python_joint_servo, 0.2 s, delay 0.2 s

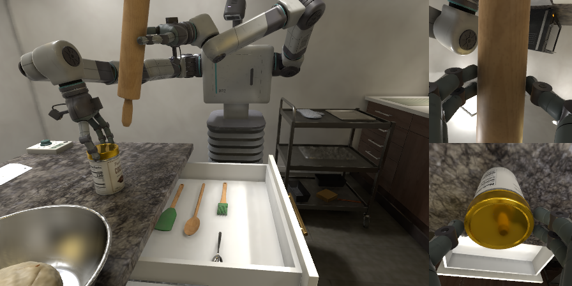R joints 90 31 -64 27 -101 101 -20, 707 -372 274, -6 21 -98, -97 -26 0, 81, tips 0 -52 145, 12 46 147, -12 47 146. L joints 131 1 -124 85 16 -29 42, 669 -251 548, 78 -61 -15, 60 79 -14, 49, tips 0 34 145, 12 -32 146, -12 -31 146. Torso joints 288. Camera 1236 -2 493, -93 -10 -35, -10 100 -1
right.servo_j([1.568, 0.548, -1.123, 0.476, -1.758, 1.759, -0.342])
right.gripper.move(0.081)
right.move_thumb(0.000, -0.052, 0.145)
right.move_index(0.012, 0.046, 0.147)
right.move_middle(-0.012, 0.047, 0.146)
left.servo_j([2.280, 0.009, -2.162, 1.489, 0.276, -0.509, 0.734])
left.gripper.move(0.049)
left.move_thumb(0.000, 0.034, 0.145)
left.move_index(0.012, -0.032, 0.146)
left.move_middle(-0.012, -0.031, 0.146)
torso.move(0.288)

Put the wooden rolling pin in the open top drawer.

right.servo_j([1.592, 0.555, -1.123, 0.506, -1.754, 1.789, -0.350])
right.gripper.move(0.097)
right.move_thumb(0.000, -0.059, 0.145)
right.move_index(0.012, 0.055, 0.147)
right.move_middle(-0.012, 0.055, 0.146)
left.servo_j([2.372, 0.252, -2.215, 1.596, 0.111, -0.149, 0.508])
left.gripper.move(0.034)
left.move_thumb(0.000, 0.005, 0.135)
left.move_index(0.012, -0.010, 0.140)
left.move_middle(-0.012, -0.010, 0.140)
